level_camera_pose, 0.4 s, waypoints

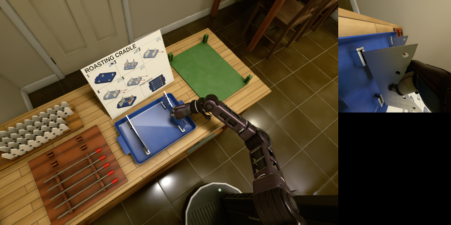R 77 832 384, -44 77 47, -78 -7 -62, 0, tips 12 33 105, 20 45 106, 5 45 106, -8 36 47, -18 35 43. Base. Camera 1695, 6 91 42, 100 -6 0
R519708346456577547422493438000t500500500i500500500m500500500r500500500l500500500 B500500500

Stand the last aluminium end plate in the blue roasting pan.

R520710345456577547422493438000t500511496i499494498m499495497r500499501
